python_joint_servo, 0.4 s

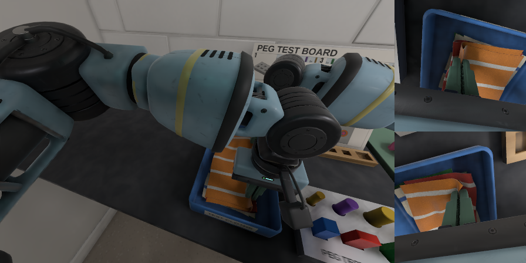R joints 129 32 -87 94 95 -95 -106, 551 -148 44, 1 1 -100, -22 -98 -1, 2. L joints 142 -3 -96 98 108 -80 87, 375 -104 44, -1 -1 -100, 20 98 -1, 2. Torso joints 297. Base. Head 6 43. Camera 230 8 363, 73 7 -68, 10 -100 0
right.servo_j([2.256, 0.567, -1.520, 1.638, 1.652, -1.650, -1.844])
right.gripper.move(0.002)
left.servo_j([2.482, -0.056, -1.673, 1.713, 1.880, -1.399, 1.524])
left.gripper.move(0.002)
torso.move(0.297)
base.move(0.000, 0.000, 0.000)
head.move(0.098, 0.751)

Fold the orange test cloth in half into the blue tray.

right.servo_j([2.244, 0.585, -1.523, 1.652, 1.641, -1.641, -1.850])
right.gripper.move(0.003)
left.servo_j([2.472, -0.075, -1.681, 1.702, 1.869, -1.391, 1.531])
left.gripper.move(0.003)
head.move(0.098, 0.754)
